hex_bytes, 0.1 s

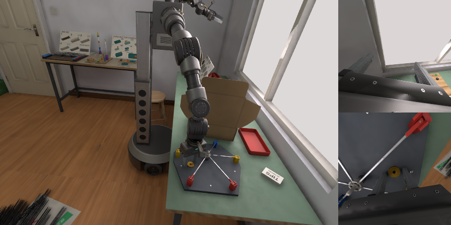R 145 610 562, 1 100 1, -90 1 -44, 43. L 460 56 1690, 92 34 -18, -26 21 -94, 110. Base. Camera 1395, 4 52 85, 100 -7 0

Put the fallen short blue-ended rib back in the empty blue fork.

8018007A28008008009AE800800800800800800000800800800
